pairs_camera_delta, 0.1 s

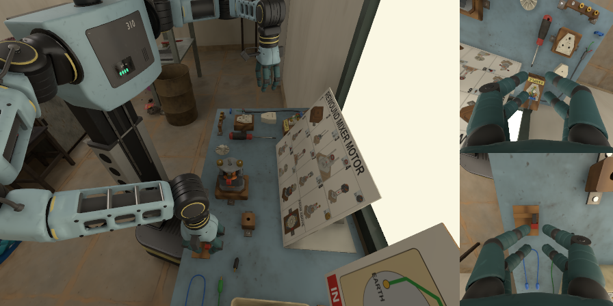R -64 239 564, 7 71 71, 99 1 -11, 17, tips 18 -16 130, 19 17 131, -19 17 131, -19 -16 131. L 131 -245 761, 7 71 70, -22 -67 71, 24, tips 19 20 131, 19 -20 131, -19 -20 131, -19 21 131. Base. Camera 619, -7 -71 -70

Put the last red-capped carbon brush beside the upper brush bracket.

R: position x=-3 y=+13 z=-2 rotation rx=-0.2 ry=+0.0 rz=-0.4 grip=+1 thumb thumb_x=+0 thumb_y=+0 thumb_z=+0 index index_x=+0 index_y=+0 index_z=+0 middle middle_x=+0 middle_y=+0 middle_z=+0 ring ring_x=+0 ring_y=+0 ring_z=+0 | L: position x=+0 y=+0 z=+0 grip=-1 thumb thumb_x=+0 thumb_y=+0 thumb_z=+0 index index_x=+0 index_y=+0 index_z=+0 middle middle_x=+0 middle_y=+0 middle_z=+0 ring ring_x=+0 ring_y=+0 ring_z=+0 | base forward=+0 left=+0 turn_left=+0.0
